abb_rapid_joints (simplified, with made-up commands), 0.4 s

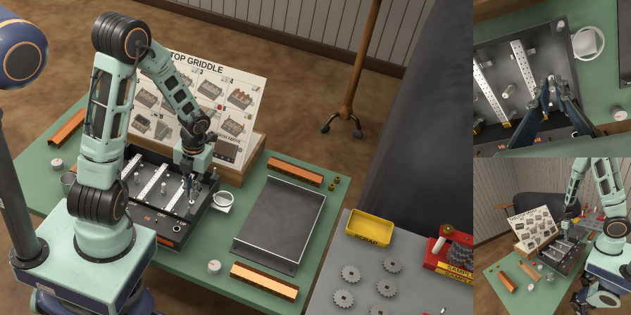R joints -6 21 -24 136 19 26 -32, 344 -93 86, 0 0 -100, -4 -100 0, 12. Torso joints 406. Base. Camera -599 -496 1241, 69 20 -70, 35 -93 8
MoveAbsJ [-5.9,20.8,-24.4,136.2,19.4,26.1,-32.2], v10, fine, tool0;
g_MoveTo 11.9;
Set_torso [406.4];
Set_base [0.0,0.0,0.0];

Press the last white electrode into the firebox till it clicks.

MoveAbsJ [-5.7,21.1,-24.1,136.3,19.8,25.6,-32.5], v10, fine, tool0;
g_MoveTo 7.6;
Set_base [0.0,0.2,0.0];
